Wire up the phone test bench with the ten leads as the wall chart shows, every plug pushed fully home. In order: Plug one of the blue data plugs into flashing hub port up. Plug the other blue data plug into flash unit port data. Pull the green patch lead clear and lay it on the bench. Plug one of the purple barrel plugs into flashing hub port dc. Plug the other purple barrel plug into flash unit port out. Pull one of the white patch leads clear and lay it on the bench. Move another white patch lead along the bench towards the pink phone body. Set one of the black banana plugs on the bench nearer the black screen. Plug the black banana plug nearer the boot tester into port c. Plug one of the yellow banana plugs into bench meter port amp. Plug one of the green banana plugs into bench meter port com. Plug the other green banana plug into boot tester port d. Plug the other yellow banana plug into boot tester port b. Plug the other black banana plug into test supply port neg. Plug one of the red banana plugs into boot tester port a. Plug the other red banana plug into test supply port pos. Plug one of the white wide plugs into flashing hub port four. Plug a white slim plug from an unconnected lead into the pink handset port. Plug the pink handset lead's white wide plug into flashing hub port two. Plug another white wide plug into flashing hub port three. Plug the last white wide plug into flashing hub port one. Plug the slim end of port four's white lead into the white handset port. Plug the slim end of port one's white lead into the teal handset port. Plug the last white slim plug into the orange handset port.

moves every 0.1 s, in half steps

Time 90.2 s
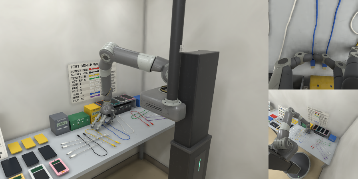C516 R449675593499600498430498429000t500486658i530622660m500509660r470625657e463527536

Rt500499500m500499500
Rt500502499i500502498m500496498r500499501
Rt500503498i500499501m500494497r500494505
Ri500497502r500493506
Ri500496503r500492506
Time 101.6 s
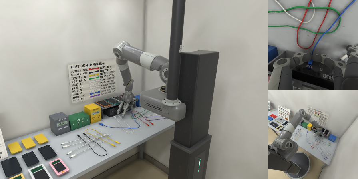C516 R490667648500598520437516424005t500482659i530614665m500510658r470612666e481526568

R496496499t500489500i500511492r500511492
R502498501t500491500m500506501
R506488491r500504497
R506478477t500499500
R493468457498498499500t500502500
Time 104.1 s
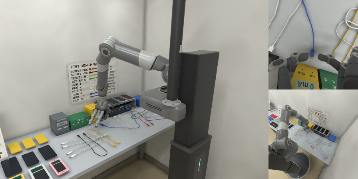C516 R441664587499600499452498412027t500473658i530624658m500524660r470625657e464519530

R502540499t500503499i500498501m500495498r500497503
R501546498t500499500i500501499m500499500r500499500
R502540499t500501499i500501499m500497499r500499501
R500528500t500502500i500504496m500500501r500502498
R500514500t500501500i500503497m500498500r500501500
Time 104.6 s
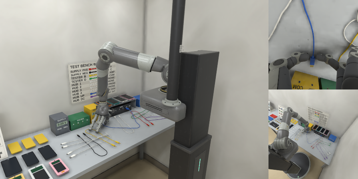C516 R442675587499600498452498412021t500475657i530621660m500520659r470625657e462527532

Rt500502501m500501501r500500499
Ri500503497r500501499
hold
Rt500504500i500505496m500496500
R501502498t500505500m500495500
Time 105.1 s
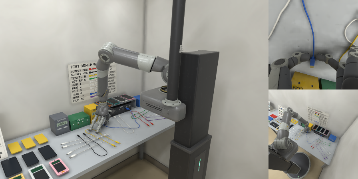C516 R442675587499600499452498412017t500478658i530621661m500518660r470625657e462527532

Rm500495500
Rt500504500m500495500
Rt500503500m500495500
Rt500503500m500495500
Rt500504500m500495500
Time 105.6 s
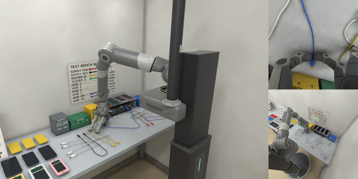C516 R442675587499600499452498412005t500483658i530623659m500512660r470625657e462527532

Rt500504500m500495500
Rt500504500
Rt500501500m500499500
Rt500501499i500501499m500496498r500499501
Rt500503498i500498501m500494497r500496504
Ri500496503r500494505
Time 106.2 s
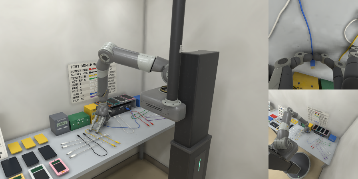C516 R442675587499600499452498412000t500486657i530619662m500508660r470623659e462527532

Ri500496503r500494505
Ri500499501r500496503
Ri500499501r500499501
Rr500499501
hold
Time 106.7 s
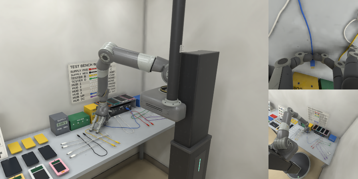C516 R441675587499600498452498412000t500486657i530617664m500507660r470617664e462527533

hold
R501496502
R501488502
R500478500
R500470500i500498501r500499501
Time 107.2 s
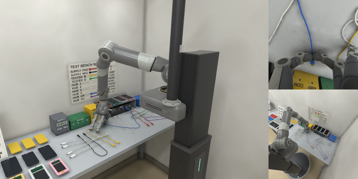C516 R442672587499600498452498412000t500486658i530616665m500507660r470616665e463525532

R500468500t500502499m500496498r500498501
R500470500r500499501
R500474500i500496503
R500480500i500495503r500498501
R500488500r500499500
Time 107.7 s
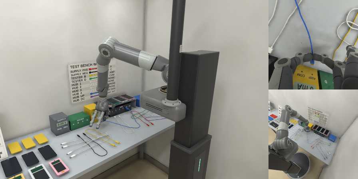C516 R442665587499600499452498412000t500486658i530610668m500507660r470612667e464519530

hold
Ri500498501r500497502
Rr500495503
Rt500503499i500500501m500495498
Ri500502499r500499500e493510486
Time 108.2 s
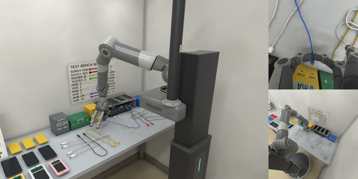C516 R442665587499600499452498412000t500486658i530608669m500507660r470608669e464519529

Ri500503498m500495497r500503498e485524469
Ri500504497r500504498e482530458
Rr500504498e482534456
Re484538459
Re486540459
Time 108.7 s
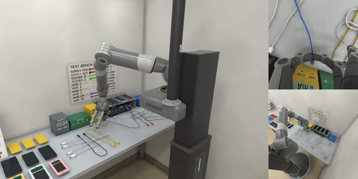C516 R442665587499600498452498412000t500486658i530613667m500507660r470613666e460527519

Re488542460
R502498499e490542460
R507486498500502500500e496512474
R515468498e503482482
R526442494
